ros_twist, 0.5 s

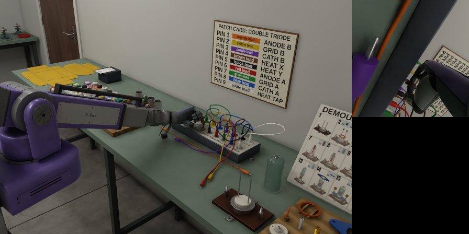R 765 -121 69, 26 -95 -17, 97 26 3, 0, tips 18 37 103, 19 59 103, 7 33 70, -8 28 64, -17 31 56. Base. Camera -299 -803 708, 70 56 -43, 63 -78 1

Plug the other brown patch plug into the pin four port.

twist: {linear: {x: -0.001, y: 0.005, z: -0.008}, angular: {x: 0.03, y: 0.00, z: 0.00}}
gripper: {position: 0.000}
thumb: {thumb_x: 0.006, thumb_y: 0.039, thumb_z: -0.035}
index: {index_x: 0.010, index_y: -0.032, index_z: -0.036}
middle: {middle_x: 0.000, middle_y: 0.000, middle_z: -0.001}
ring: {ring_x: 0.000, ring_y: 0.001, ring_z: 0.000}
little: {little_x: 0.001, little_y: 0.001, little_z: 0.002}
cmd_vel: {linear: {x: 0.000, y: 0.000}, angular: {z: 0.000}}
